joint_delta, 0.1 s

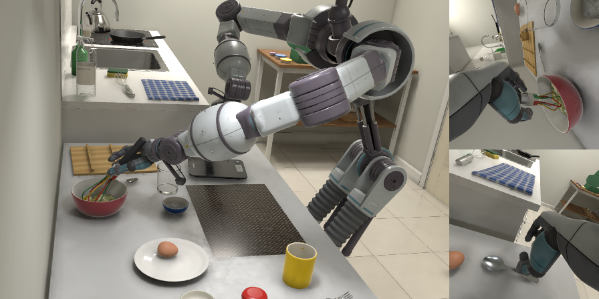R joints 116 58 -134 140 -131 102 9, 432 -341 91, 22 -2 -97, -8 -100 1, 18, tips 24 32 133, 25 85 135, 9 54 93. L joints 113 51 -122 98 93 9 -81, 828 172 149, 88 -10 -46, 13 99 3, 47, tips 21 -24 153, 29 -92 154, 6 -92 154. Torso joints 481. Base. Camera 853 1610 808, -23 -90 -37, -97 20 11

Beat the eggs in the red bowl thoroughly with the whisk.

R500500500500500500500501t500499500i500500500m500500500 L513497494501476461555501t500501500i500500500m500500500 B500500500
